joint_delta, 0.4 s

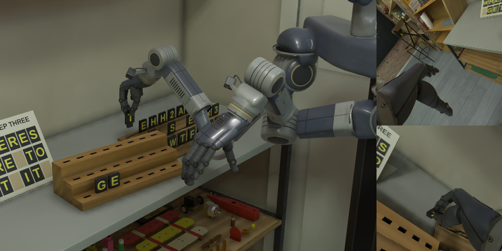R joints 9 52 40 94 -43 -88 2, 454 -552 174, 3 -8 -100, 38 -92 8, 3, tips 15 38 124, 24 56 125, 7 56 125, -10 43 56, -22 42 51. L joints -56 76 53 104 -60 -98 -32, 505 114 261, 0 0 -100, -100 0 0, 96, tips 15 12 123, 21 -106 124, 4 -106 125, -13 -107 122, -28 -104 102. Torso joints 562. Base. Camera 1078 1220 843, -40 -85 -36, -91 42 2

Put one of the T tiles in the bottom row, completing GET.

R366483469518407456639497t502516494i498492497m499492497r500500500l500500500 L500501499499499499500500 T499 B500500500
